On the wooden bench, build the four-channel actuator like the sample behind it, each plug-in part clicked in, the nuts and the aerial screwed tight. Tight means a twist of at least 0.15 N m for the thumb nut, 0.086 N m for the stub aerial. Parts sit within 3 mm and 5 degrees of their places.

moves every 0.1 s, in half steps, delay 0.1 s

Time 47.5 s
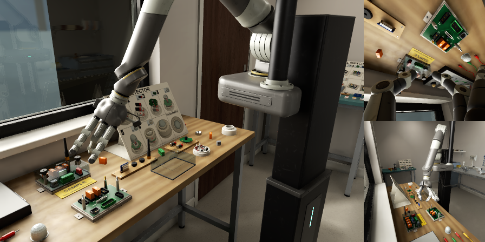C519 R432594467453588493489486402037t500469676i530624658m500529678r470622659e513448459

R484498581471570497500
R488500564476558493500
R489500555478550493500
R489500553481544492500
R491498542486536488500
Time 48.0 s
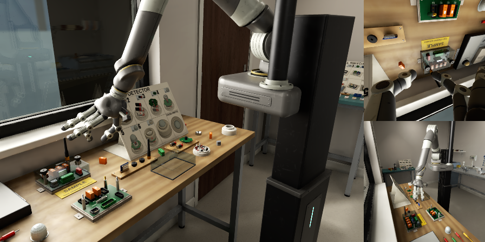C519 R428594488454589500434465433037t500469676i530624658m500529678r470622659e508447480

R491498535487530487500
R491498535489528488500e499512588
R492500533489526488500e498514564
R493504536489530483500e493520550
R487514552486546474500e481540550
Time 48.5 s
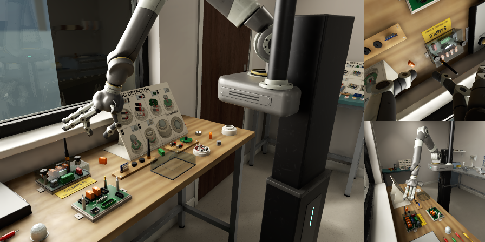C519 R426594498465593502414468461037t500469676i530624658m500529678r470622659e507449504

R484536559483560467500
R487568544486564467500
R493586522491560470500
R497584505497546483500
R499568502499530494500
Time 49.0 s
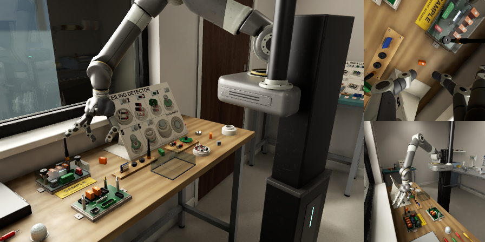C519 R423608510493600501401493515037t500469676i530624658m500529678r470622659e497468512

R502542504500514500500
R502520501
R500508500
hold
hold
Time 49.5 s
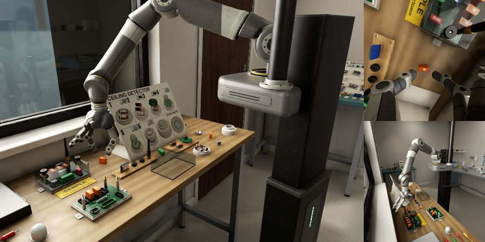C519 R423618510496600501404496528037t500469676i530624658m500529678r470622659e493477511

hold
hold
R500514500500502500500
R500528500
R500534500
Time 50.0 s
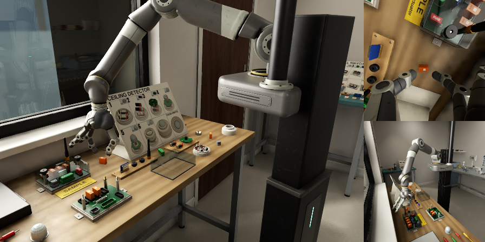C519 R423619510496600501404496529037t500469676i530624657m500529678r470622659e492477511

R500528500
R501522498
R500514500t500504500m500496500r500503498
R500510500m500495500
Rt500504500
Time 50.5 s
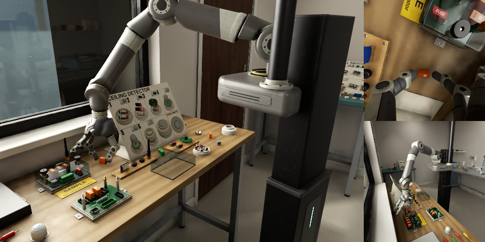C519 R423627510496600501404496529037t500469676i530624658m500529678r470623659e491483510

R500502500t500504500m500495500
R502500501t500504500m500495500
Rt500504500m500495500
Rt500505499m500491497r500499501
R500500500500502500500t500518493i500497503m500471487r500494505
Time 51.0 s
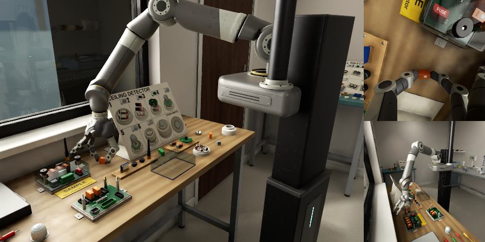C519 R423627510496600501404496529026t500474676i530624658m500523678r470624657e490483510

Rt500530486i500493506m500455474r500493506
Rt500534483i500491508m500452471r500492506
Rt500534483i500492507m500452470r500492506
Ri500491506m500452471r500492506
Rt500533484i500493505r500492505
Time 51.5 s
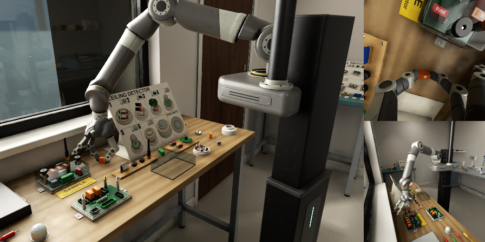C519 R423627510496600501405496530022t500476675i530616664m500521677r470616664e490483510

R500498500i500494504r500492505
R500488500i500492505r500492505
R503472499501500503500i500494503r500492505
R509440497502502508500i500496502r500492505
R517410492502504516500i500496502r500492504
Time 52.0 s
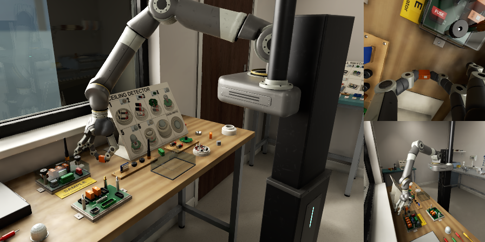C519 R423625510495600501405495530022t500476675i530604672m500521677r470604672e491481510

R528398487501506524500i500494503
R539404481502508530500
R546408471500508532500r500497501
R551408460499508531500i500497501
R556414449495508526500
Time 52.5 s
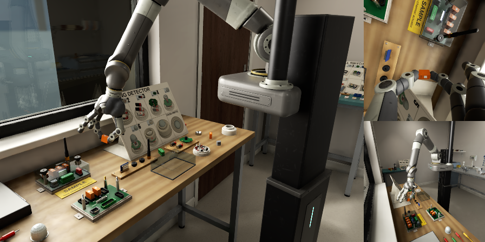C519 R429602507474597503410475535022t500476675i530598675m500521677r470596676e506451502

R557422437492510519500i500497501
R552440422489510509500
R546460403486510500500
R529486392486510493500
R512510388488510485500
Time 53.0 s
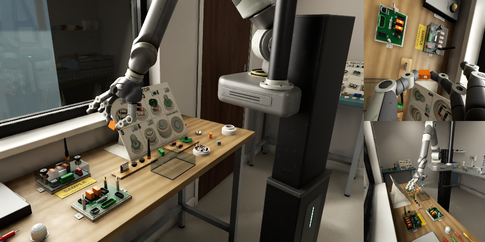C519 R444581489457590500419461545022t500476675i530595676m500521677r470594676e524432487

R495536393492510476500
R482556404497510469500
R475576423502510465500
R472590438505510465500e416596456
R472600455506508470500e421606464
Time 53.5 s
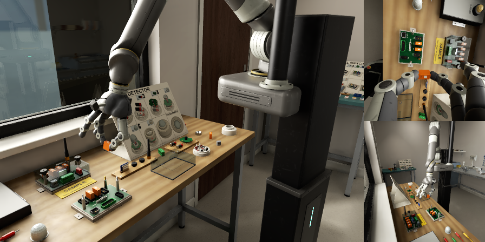C519 R444591459479598498419484556022t500476675i530595676m500521677r470594676e514442473

R476606472506506480500e431608466
R488592485505504489500
R496568495
R500542500499502502500
R501522503
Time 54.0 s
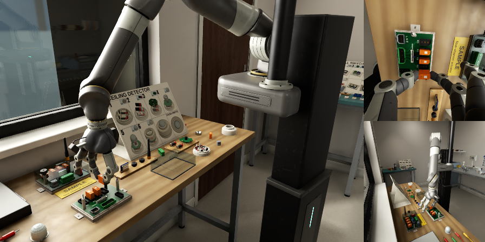C519 R439616452497600504420496560022t500476675i530595676m500521677r470594676e498467465

R499508502
R500502500
hold
hold
hold
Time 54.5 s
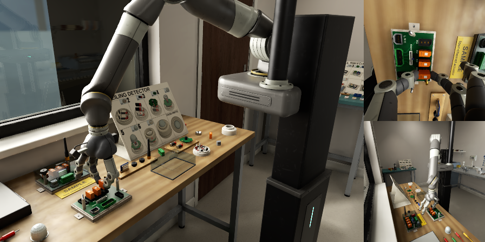C519 R439620452496600503421495561022t500476675i530595676m500521677r470594676e497470465

R500506500
R500512500
R500514500
R502512501
R501514503
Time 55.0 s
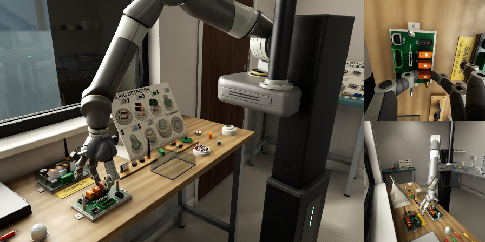C519 R439622452496600503421495561021t500476675i530595676m500521677r470594676e496471464

R501518503
R501520503
R501522503
R501526503
R501526503
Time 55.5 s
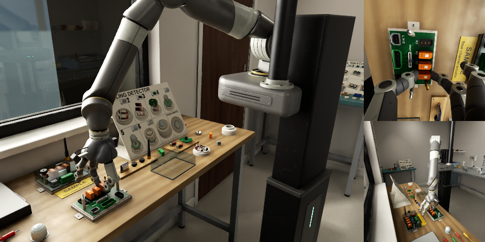C519 R439623452496600503421495561021t500477674i530595676m500521677r470594676e495473464

hold
hold
R501514503
R501506503
R501502503
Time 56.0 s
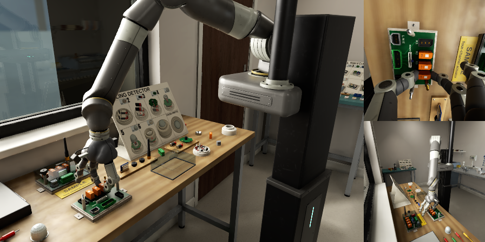C519 R439624452496600503421495561021t500477674i530595676m500521677r470594676e495473464

R501498503
hold
R501498503
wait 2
R501498503500502500500t500517494m500473489
R499500502t500501500m500499500
R499500502500502500500t500499500m500501500
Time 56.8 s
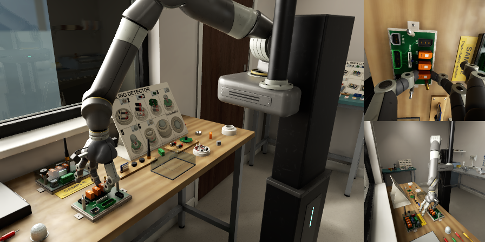C519 R439624452496600503421495561022t500476675i530595676m500521677r470594676e496472464

Rt500498500m500502500
Rt500497499m500503499
R502500501m500502500
R502492501m500502500
R500480500500498500500t500498501i500530481r500530481
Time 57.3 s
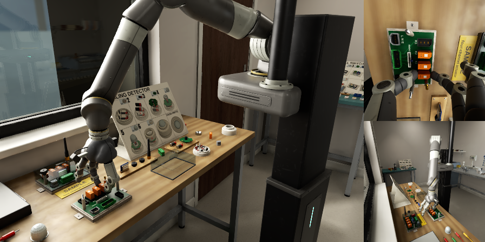C519 R439624452496600503422495562029t500472675i530595676m500525677r470594676e495473464

R500460500499498502500t500501500i500528482m500496499r500528482
R504444508t500500502i500525483m500501501r500525483
R513430535494500506500t500502500i500507494m500495499r500508494
R520426567492500509500t500500501i500504497m500503501r500504497
R529446594
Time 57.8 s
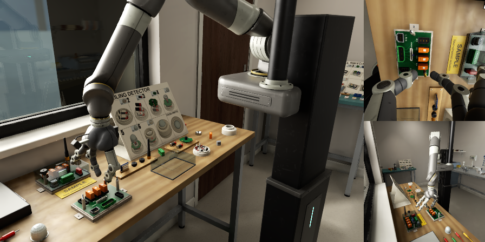C519 R440612455494600501421494561029t500472676i530623658m500524678r470624658e500462468

R534476607502500501500
R535504610511500502500r500501499
R532520603517500504500
R523536573513500502500
R513548542509500501500r500502498
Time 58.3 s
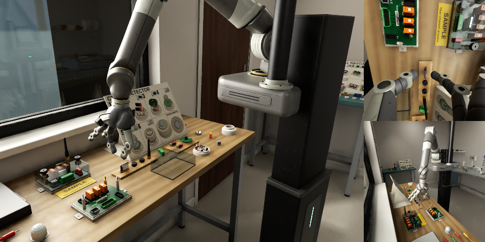C519 R449606483489599505422488561032t500471676i530625657m500526678r470623659e505451481

R504540519
R501522503
R503508499
Rr500503497
R500502500
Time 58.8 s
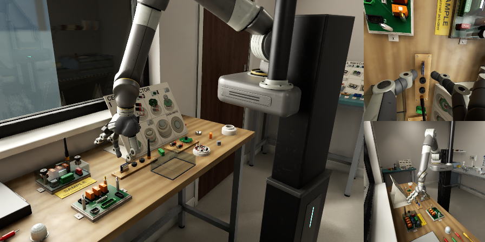C519 R450614488488599509422485560032t500471676i530625657m500526678r470623659e501457479

hold
R500500500
hold
Rt500504500m500496500r500502498
R500506500t500505500m500495500
R500514500t500505500m500495500
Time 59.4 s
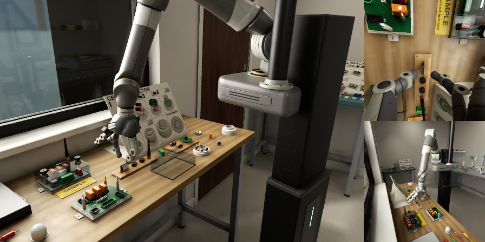C519 R450615489488599509422485560032t500471676i530625657m500526678r470622659e501457479

R500518500500498500500t500505500m500495500
R500518500t500506498i500499501m500492497r500502498
R500518500t500502500i500499500m500498500r500503497
R500520500t500507498i500498501m500490497r500502498
R500518500t500499500i500501499m500502501r500504496
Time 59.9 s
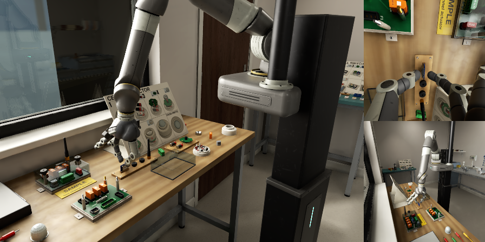C519 R450619488488599509421485560015t500479675i530624658m500517677r470621661e499460479

R500514500t500506498i500498502m500492497r500502498
R500512500t500498501i500501499m500505502r500505496
R502508501t500498501
R500504500
Rr500504496
